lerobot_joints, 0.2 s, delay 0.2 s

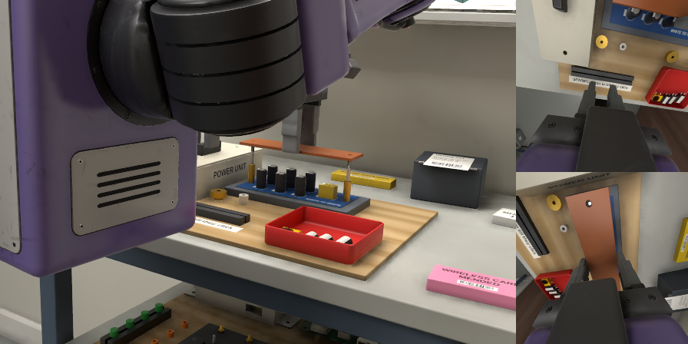R joints 108 2 68 59 -33 -98 -15, 576 17 109, 0 0 -100, 99 12 0, 53. L joints 154 11 34 116 -14 -60 70, 417 95 124, 0 0 -100, 10 -99 0, 25. Torso joints 679. Base. Camera -258 -519 288, 78 58 -23, 61 -79 5
{"right_j1.pos": 107.8, "right_j2.pos": 1.7, "right_j3.pos": 67.8, "right_j4.pos": 59.0, "right_j5.pos": -33.4, "right_j6.pos": -98.4, "right_j7.pos": -14.9, "right_grip.pos": 57, "left_j1.pos": 153.8, "left_j2.pos": 11.5, "left_j3.pos": 33.7, "left_j4.pos": 115.8, "left_j5.pos": -14.1, "left_j6.pos": -60.4, "left_j7.pos": 69.8, "left_grip.pos": 26, "t1.pos": 679.1, "forward.pos": 0.0, "left.pos": 0.0, "turn_left.pos": 0.0}

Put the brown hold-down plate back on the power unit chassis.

{"right_j1.pos": 107.1, "right_j2.pos": 1.8, "right_j3.pos": 67.3, "right_j4.pos": 59.5, "right_j5.pos": -34.3, "right_j6.pos": -97.0, "right_j7.pos": -15.2, "right_grip.pos": 51, "left_j1.pos": 153.8, "left_j2.pos": 11.5, "left_j3.pos": 33.7, "left_j4.pos": 115.8, "left_j5.pos": -14.1, "left_j6.pos": -60.4, "left_j7.pos": 69.8, "left_grip.pos": 26, "t1.pos": 679.1, "forward.pos": 0.2, "left.pos": 0.0, "turn_left.pos": 0.0}
